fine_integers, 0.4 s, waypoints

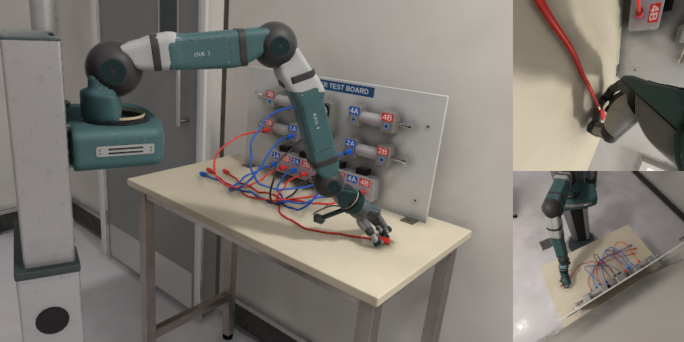R 699 -173 852, 32 -61 -72, 86 51 -6, 3, tips 18 33 105, 19 59 106, 6 43 73. Base. Camera -115 -1030 1396, 42 85 -31, 90 -43 5
69870,-17305,85168,11814,21475,-5475,315,1767,3273,10467,1917,5861,10608,613,4316,7302,0,0,0

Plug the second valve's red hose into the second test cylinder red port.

69690,-17219,86568,11621,21564,-5451,0,2010,4946,9635,2198,4274,9647,612,4325,6882,-2,0,0
